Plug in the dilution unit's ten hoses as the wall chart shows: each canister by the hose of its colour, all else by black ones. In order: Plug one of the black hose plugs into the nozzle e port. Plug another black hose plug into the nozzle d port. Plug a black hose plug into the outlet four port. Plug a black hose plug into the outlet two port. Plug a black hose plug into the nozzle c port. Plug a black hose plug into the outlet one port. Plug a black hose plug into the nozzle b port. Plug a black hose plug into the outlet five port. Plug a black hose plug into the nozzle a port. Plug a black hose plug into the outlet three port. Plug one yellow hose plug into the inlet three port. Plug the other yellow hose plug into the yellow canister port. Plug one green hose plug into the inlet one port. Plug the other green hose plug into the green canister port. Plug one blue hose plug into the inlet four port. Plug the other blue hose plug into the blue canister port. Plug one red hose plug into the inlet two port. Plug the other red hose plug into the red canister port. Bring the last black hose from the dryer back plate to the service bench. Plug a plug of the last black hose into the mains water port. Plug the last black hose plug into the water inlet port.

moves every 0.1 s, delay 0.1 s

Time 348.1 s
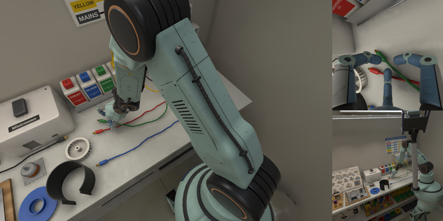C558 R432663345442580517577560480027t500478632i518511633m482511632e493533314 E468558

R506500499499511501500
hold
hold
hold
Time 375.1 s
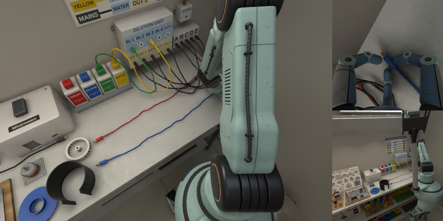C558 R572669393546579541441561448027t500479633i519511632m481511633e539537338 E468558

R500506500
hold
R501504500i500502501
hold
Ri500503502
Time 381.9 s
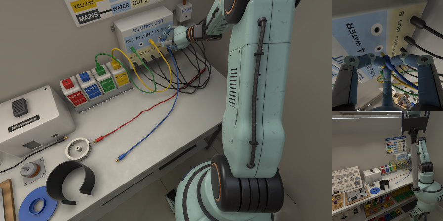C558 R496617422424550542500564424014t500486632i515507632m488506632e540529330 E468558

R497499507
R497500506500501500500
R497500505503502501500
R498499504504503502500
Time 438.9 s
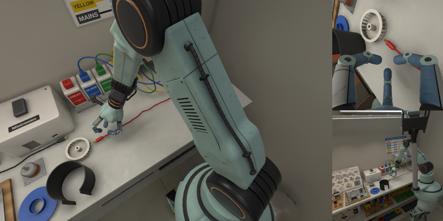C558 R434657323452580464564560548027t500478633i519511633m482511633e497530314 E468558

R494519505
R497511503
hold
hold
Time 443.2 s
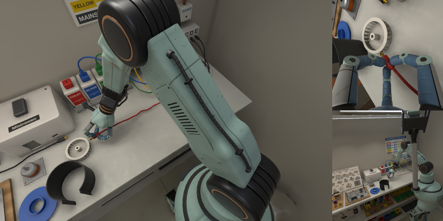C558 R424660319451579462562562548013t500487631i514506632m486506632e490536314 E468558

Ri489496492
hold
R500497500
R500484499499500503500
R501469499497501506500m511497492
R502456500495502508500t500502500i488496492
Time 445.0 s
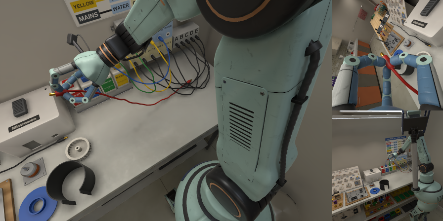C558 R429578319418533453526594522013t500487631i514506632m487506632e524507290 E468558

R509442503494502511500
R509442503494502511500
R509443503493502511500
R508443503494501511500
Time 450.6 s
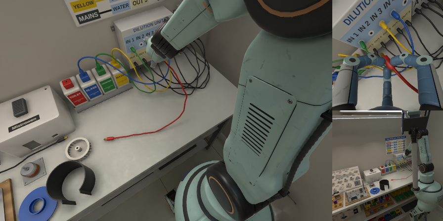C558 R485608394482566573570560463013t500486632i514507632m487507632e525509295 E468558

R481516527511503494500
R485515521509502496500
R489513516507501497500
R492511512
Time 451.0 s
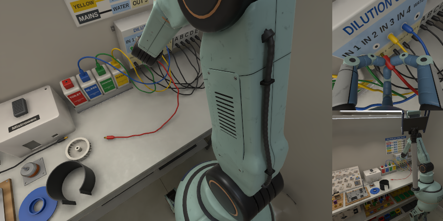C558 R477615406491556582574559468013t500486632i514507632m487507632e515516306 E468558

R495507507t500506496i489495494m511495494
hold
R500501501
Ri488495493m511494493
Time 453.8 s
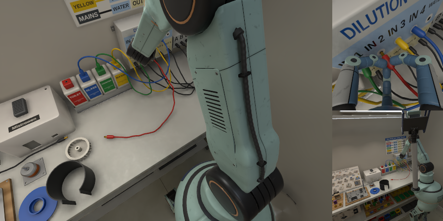C558 R474617411491556582575558469010t500490629i513506633m487505633e513519310 E468558

R498500502504498502500
Rt500502500
hold
R499500502500500500500
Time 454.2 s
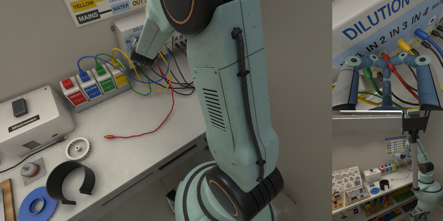C558 R473617412486552584575561474010t500491629i513506633m487506633e513520311 E468558

hold
Rt500504499i486494491m514494490
R499499504503498502500t500506497i484492488m517492487
R497499505504497503500
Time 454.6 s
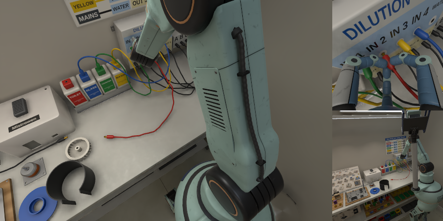C558 R473617412486552584575561474010t500491629i513506633m487506633e513520311 E468558

R496500505503498502500
R496500505t500504498i484492489m516492488
R496500506t500503500i485493490m516493489
Rt500502500
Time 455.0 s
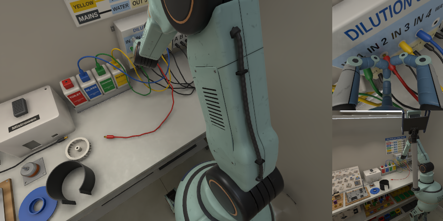C558 R472617413482548586574564479009t500493627i513507633m486505634e513520312 E468558

Rt500501501i486493491m515494490
Rt500500501i487493491m514495491
Ri488493492
Rt500499502i489494493m513495492
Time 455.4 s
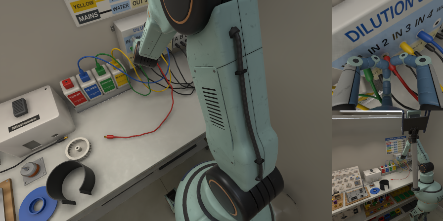C558 R472617414482548586574564479008t500494627i513507634m486505634e513520312 E468558

Rm512496493
hold
Rt500496503i493496495m509498495
Rt500491504i499500497m502502497
Rt500488504i503502499m498504499
R498500503i504503499m497505499
Rt500493502m497504500
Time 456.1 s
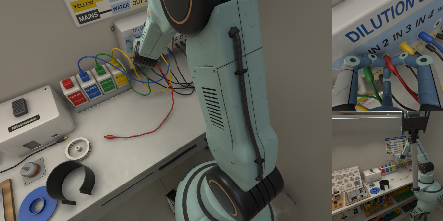C558 R472617414482548586574564479014t500487631i514508632m486507633e513521312 E468558

Rt500493503m497503500
Rt500492503m498502500
R499500502501499500500
R501500500506496500500t500491504i499500500
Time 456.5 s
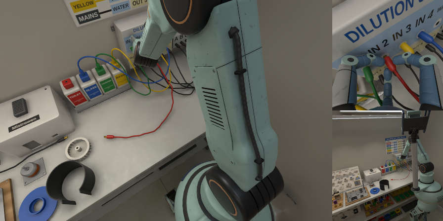C558 R472617414482548586574565480021t500485630i517510632m483511632e513521313 E468558

R503501497512492501500t500491504
R505503495514490502500t500494503
R506503493515490503500t500501500m500499500
R506502493515490503500t500504498m501499500
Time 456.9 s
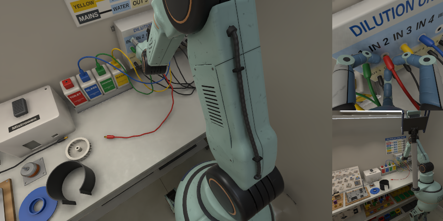C558 R473617413472535589574567497027t500476634i517510632m482511632e514522315 E468558

R505503493515489503500t500505498
R505502494516489503500m501499500
R505502495515490502500
R504502496509494501500
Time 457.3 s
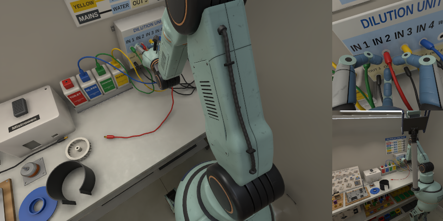C558 R475617410456512589569568524024t500480633i516510632m483510632e515529324 E468558

hold
hold
hold
hold
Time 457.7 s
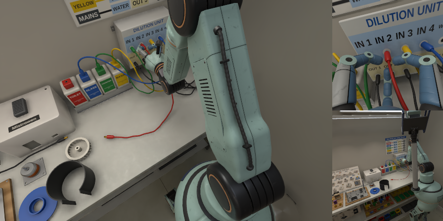C558 R475617409452505587567566533023t500480633i516510632m483510632e516532328 E468558

Rt500504500i496497500m504498500
hold
Rt500504500m504498500
Rt500504500i496498500m504497500
Rt500504500i496498500m504497500
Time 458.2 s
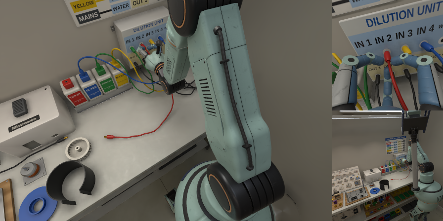C558 R476617409452505587567566533015t500484632i513508632m486508632e516532328 E468558

Rt500504500i496498500m504497500
Rt500504500i496498500m504498500
Rt500504500i496498500m505498500
Rt500505500i495498500m505498500
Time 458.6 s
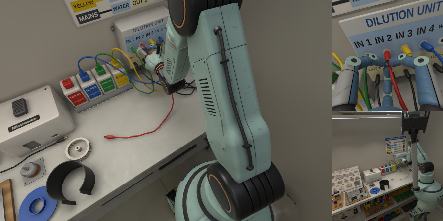C558 R476617409452505587567566533007t500489632i510506633m490506633e516532328 E468558

Rt500505500i495497499m503499499
R499499501t500505500i499500499m501500499
R498499503t500505500
R496500506t500505500
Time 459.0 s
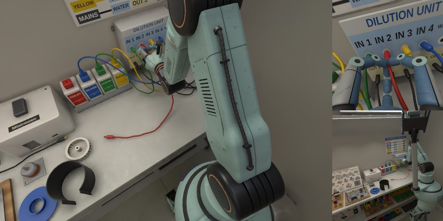C558 R476617408452505587567566533002t500494633i509505634m490505634e516532328 E468558

R495500507t500500499i498498498m503498498
R495500508t500502498i493495496m507495496
R494501510t500504497i489493493m511493492
R493500511t500506496i487493491m513493491
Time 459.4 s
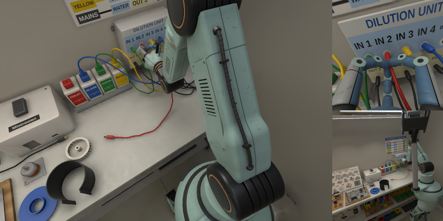C558 R475617410452505587567566533001t500497631i509506632m490505632e515532328 E468558

R491499513i488493492m512493492
R490500515
R490501515
R491501514
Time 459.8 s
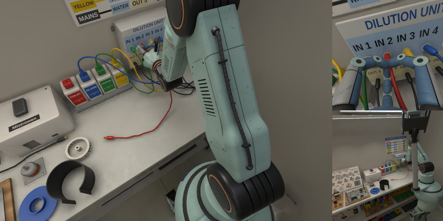C558 R473617412452505587567566533000t500497629i509504630m491504630e514533329 E468558

hold
hold
hold
R496501506t500504499i490495496m509496496
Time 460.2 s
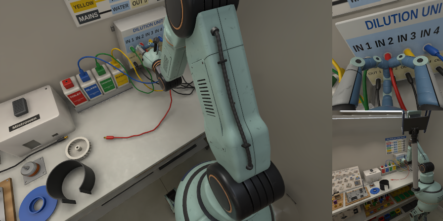C558 R473617413452505587567566533000t500497629i509504630m491504630e514533329 E468558

R500500500t500495502i498500500m502500500
R502499498t500485504i507505502m493505502
R502499497t500482504i510507502m490507502
R502500497t500486502i511508502m490508502
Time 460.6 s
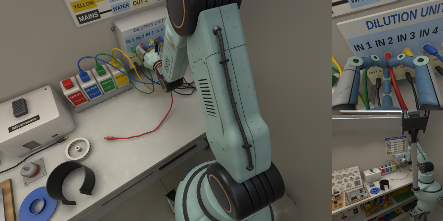C558 R474616410452505587567566533009t500488632i511506631m488505631e515532327 E468558

R502500495i507504501
R502499494i502502500m498502500
R500497492
R499491484i499500500
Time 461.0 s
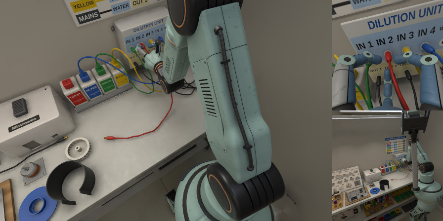C558 R475616408452505587567566533028t500478633i519511633m481511633e515531327 E468558

R498483474500500499500
R501474464499503493500
R505467457498507487500
R510462454497509483500
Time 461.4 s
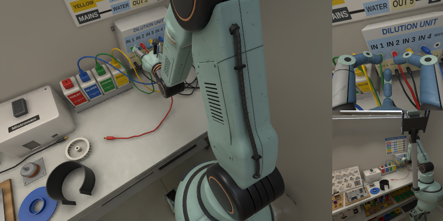C558 R475607395455509589573561530028t500478633i518511633m481511632e516522316 E468558

R511464454495509482500
R496480451490504483500
R479499449485498485500
R474514448480494486500
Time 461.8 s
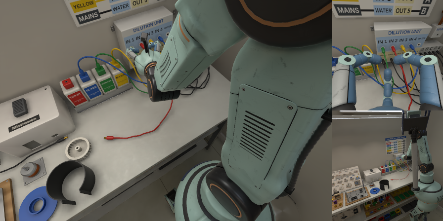C558 R476597374467529590588543518028t500478633i518511633m481511632e526506287 E468558

R478524449477492487500
R481530448475490489500
R483531448473489492500
R480532451473488495500
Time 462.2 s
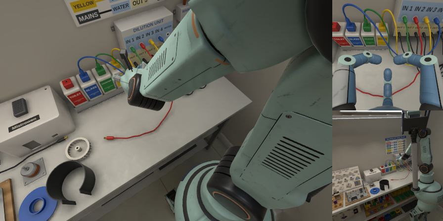C558 R467608351466562571593532517028t500478633i518511633m481511632e533503275 E468558

R477533454473487498500
R476534457473487501500
R476535460474488504500
R480534471478492505500
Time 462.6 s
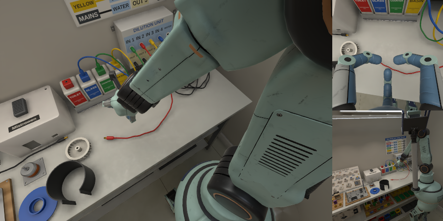C558 R457623330457583535590538520028t500478633i518511633m481511632e531503277 E468558

R483530485484496505500
R484527492488497506500
R486531494488498506500
R489542496486501507500
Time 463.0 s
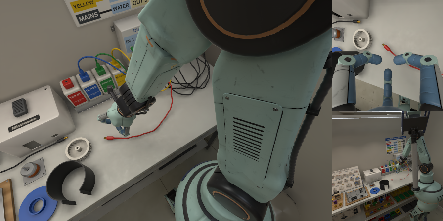C558 R450637322450586512586548516028t500478633i518511633m481511632e519508287 E468558

R492549499486504509500
R495545501490504509500
R497536501494504507500
R498527501497503504500
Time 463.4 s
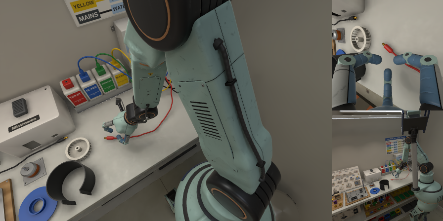C558 R446656321440580500580560503028t500478633i518511633m481511632e503521304 E468558

R499521500
R500511500
hold
hold
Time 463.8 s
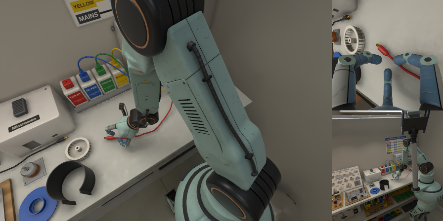C558 R445663321438579499579562500028t500478633i518511633m481511632e497529312 E468558

R499500500
R491502499
R483504499
R481505499
R483506499
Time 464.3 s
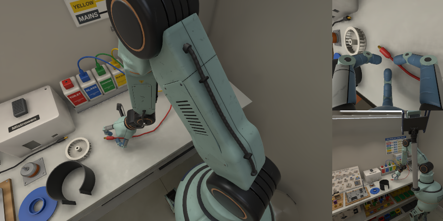C558 R442664321438579499579562500028t500478633i518511633m481511632e495530311 E468558

R488507499
R492508499
R495508500
R498508500
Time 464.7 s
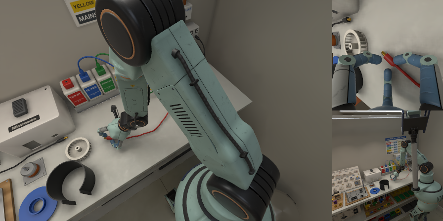C558 R436667320439579499579561500028t500478633i518511633m481511632e491533311 E468558

R500507500
R501506500
R501504500
R500504500500501500500m500501501
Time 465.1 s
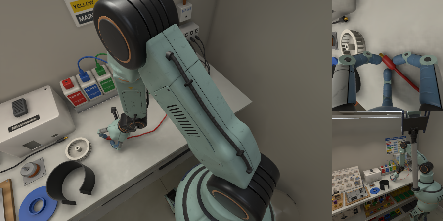C558 R435670321438579499579562500027t500478633i518509632m481510632e489535312 E468558

hold
Ri501503501
Rt500505500i496500501m505499501
Rm504500501
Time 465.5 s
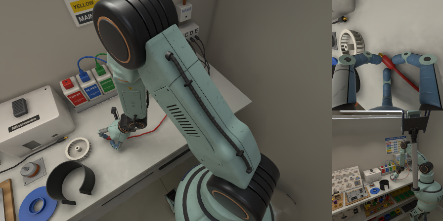C558 R436670321439579500579561500026t500478633i518508632m481509632e488535312 E468558

Rt500505500m504500501
Rt500505499i495500500m505499500
Rt500499500i495499500m505499500
Rt500500499i499501500m501501500
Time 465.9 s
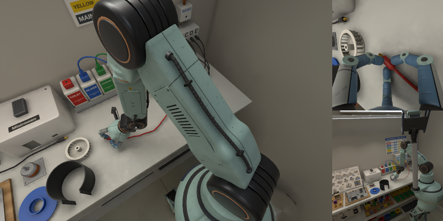C558 R435670321439579500579561500017t500483633i515507633m485507633e488535312 E468558

Rt500503498i496499497m504499497
Ri495499496m505500496
Rt500505498i494499497m506499497
Rt500503499i495500498m505500498
Ri495499498m505499498
Ri494499497m506499497
Rt500502500
R499500500
R499497500t500503500i493498496m508498496
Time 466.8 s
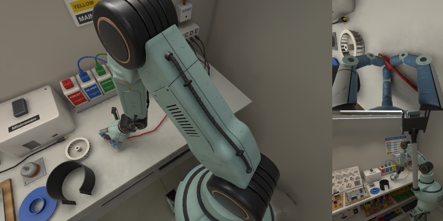C558 R435670321438579500579562500014t500485631i514506632m486506632e489535312 E468558

R500493499t500503499i492497495m508497495
R501491499i491497494m509497494
R500488500t500503499i490497494m510496494
R500486501t500503499i489496493m511496493
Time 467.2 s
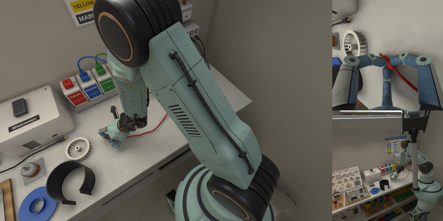C558 R436667320438579500579562500013t500487631i514506632m486506632e490533311 E468558

R500483500t500502499
R500482500
R500488500
Rt500501500
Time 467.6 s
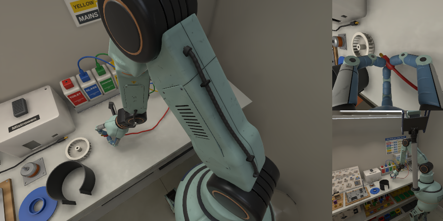C558 R435660321438579500579562500012t500487630i514505632m486506632e494528307 E468558

Ri488497492m511497492
hold
Rm512497492
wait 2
Rt500501501
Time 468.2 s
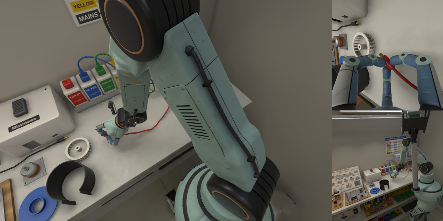C558 R436660321438579500579562500012t500487630i514505632m486506632e495527307 E468558

R500498500500499500500
R500485500502493502500m512498492
R500470500505486504500i487498492
R500461500508482504500
